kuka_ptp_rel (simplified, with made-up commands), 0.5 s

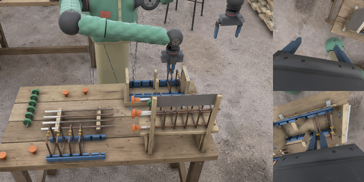R joints 106 1 -100 91 -75 80 -90, 666 283 196, 0 0 -100, 5 100 0, 11. L joints 12 105 0 114 109 -95 23, 555 606 329, 0 0 -100, 0 -100 0, 110. Torso joints 612. Base. Camera 1837 -66 1154, -73 10 -68, 13 99 2

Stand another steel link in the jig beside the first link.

R: PTP_REL {A1 -1.51, A2 -0.23, A3 -1.19, A4 0.22, A5 -1.56, A6 -1.23, A7 0.42}
R: GRIP(0.0)
L: PTP_REL {A1 0.09, A2 -0.01, A3 -0.04, A4 0.04, A5 0.00, A6 -0.03, A7 0.03}
